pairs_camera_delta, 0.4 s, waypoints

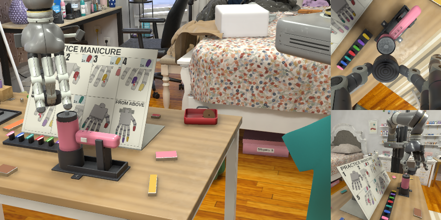R -292 -45 1111, 2 94 35, 35 32 -88, 53, tips 0 -39 176, 30 102 174, 0 37 178, -30 106 172. Base. Camera 558, -2 -94 -35

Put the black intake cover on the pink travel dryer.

position x=+18 y=+8 z=+10 grip=-15 thumb thumb_x=+0 thumb_y=+10 thumb_z=-2 index index_x=+0 index_y=+7 index_z=-5 middle middle_x=+0 middle_y=-15 middle_z=-3 ring ring_x=+0 ring_y=+1 ring_z=+0 | base forward=+0 left=+0 turn_left=+0.0
